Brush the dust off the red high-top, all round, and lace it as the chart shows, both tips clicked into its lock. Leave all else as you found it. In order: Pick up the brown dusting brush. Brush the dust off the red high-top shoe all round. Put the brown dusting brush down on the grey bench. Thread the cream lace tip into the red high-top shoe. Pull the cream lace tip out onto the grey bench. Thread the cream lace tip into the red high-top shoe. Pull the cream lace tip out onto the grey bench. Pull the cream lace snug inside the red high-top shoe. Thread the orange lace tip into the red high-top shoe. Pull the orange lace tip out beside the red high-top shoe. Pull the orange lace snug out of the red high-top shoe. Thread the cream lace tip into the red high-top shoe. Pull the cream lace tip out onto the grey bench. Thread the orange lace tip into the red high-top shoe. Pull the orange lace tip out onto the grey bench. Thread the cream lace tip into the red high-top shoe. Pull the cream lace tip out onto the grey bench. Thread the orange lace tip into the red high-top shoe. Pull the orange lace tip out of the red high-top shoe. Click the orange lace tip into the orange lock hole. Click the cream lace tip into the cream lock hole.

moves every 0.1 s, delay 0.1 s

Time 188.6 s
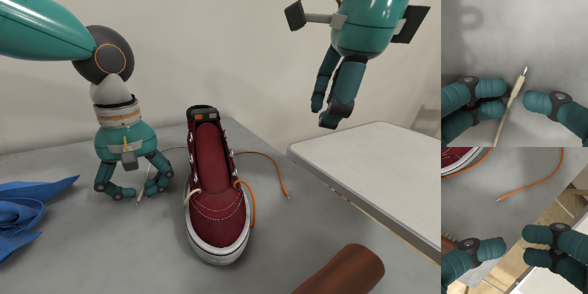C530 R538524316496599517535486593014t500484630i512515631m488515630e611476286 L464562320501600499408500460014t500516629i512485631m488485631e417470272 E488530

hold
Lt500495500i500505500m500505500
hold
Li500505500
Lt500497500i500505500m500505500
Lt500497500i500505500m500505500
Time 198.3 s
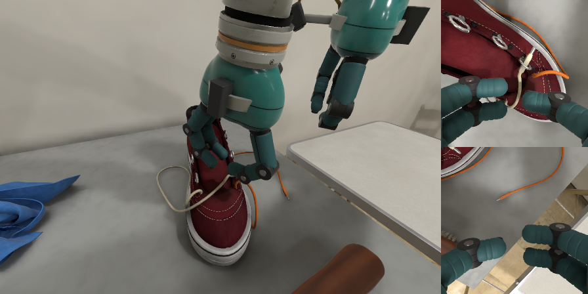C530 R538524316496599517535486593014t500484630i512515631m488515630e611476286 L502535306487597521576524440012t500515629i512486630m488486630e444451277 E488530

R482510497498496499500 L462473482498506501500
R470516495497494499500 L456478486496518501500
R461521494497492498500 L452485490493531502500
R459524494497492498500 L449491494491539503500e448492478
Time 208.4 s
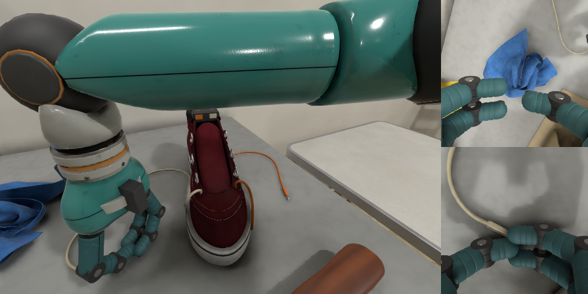C530 R472562290500600500540500592000t500495629i512502631m488501630e546499293 L423494311496599517571514431012t500515629i512486630m488486630e386431238 E488530

R501500500
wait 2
Rt500502498i500498498m500499499
Rt500497499i500504499m500505500
Rt500491501i500510500m500511501
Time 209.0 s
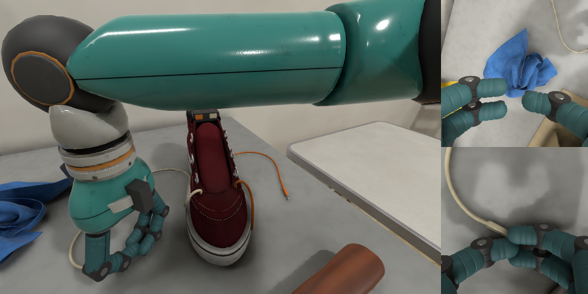C530 R473563291500600500540500592000t500495629i512502631m488502630e547499293 L423494311496599517571514431012t500515629i512486630m488486630e386431238 E488530

Rt500489502i500512501m500512501
Rt500492501i500510501
Ri500505500m500505500
Rt500499499
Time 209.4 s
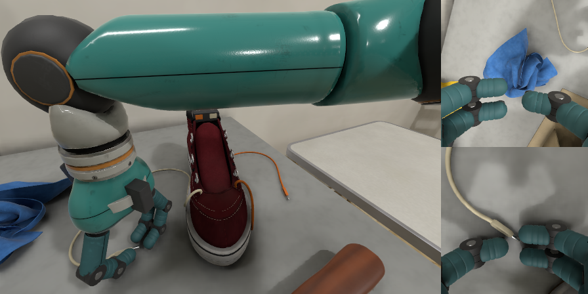C530 R473563291500600500540500592011t500485630i512513631m488513631e547499293 L423494311496599517571514431012t500515629i512486630m488486630e386431238 E488530

hold
hold
hold
hold
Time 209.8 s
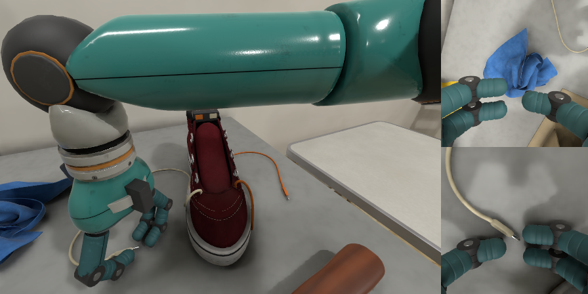C530 R473562291500600500540500592014t500484629i512515630m488515631e547499293 L424494311496599517571514431012t500515629i512486630m488486630e386431238 E488530

hold
hold
hold
hold
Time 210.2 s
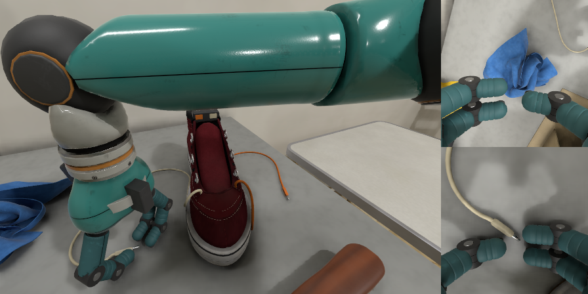C530 R473562291500600500540500592014t500484629i512515630m488515631e547499293 L424494311496599517571514431012t500515629i512486630m488486630e386431238 E488530

hold
hold
hold
hold
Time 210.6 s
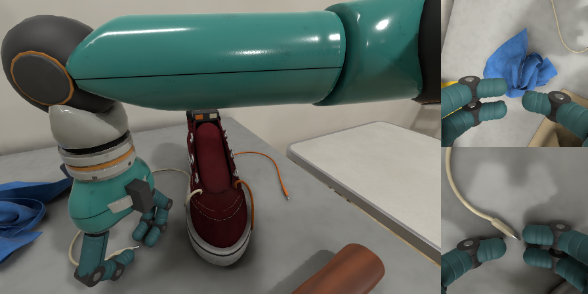C530 R473563291500600500540500592014t500484629i512515630m488515631e547499293 L423494311496599517571514431012t500515629i512486630m488486630e386431238 E488530

hold
hold
hold
hold
